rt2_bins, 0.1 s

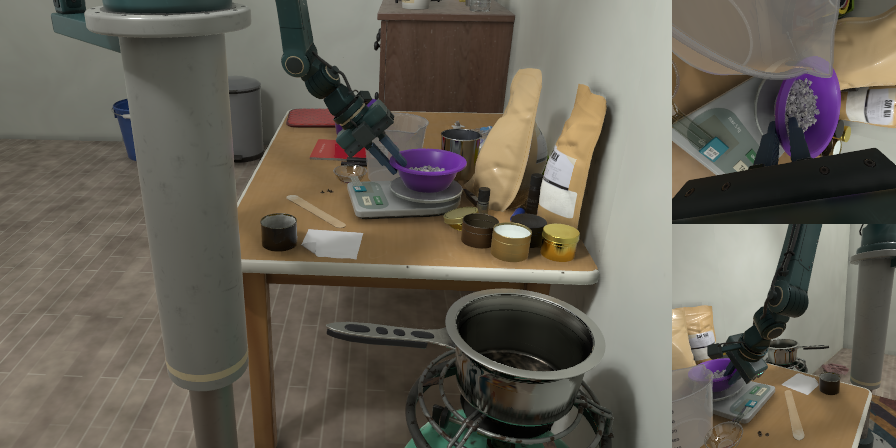R 514 124 581, 46 -49 -74, 49 -56 67, 14. Camera -326 -654 986, 60 68 -43, 75 -66 0

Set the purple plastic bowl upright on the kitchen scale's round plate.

0 128 128 128 128 128 128 171
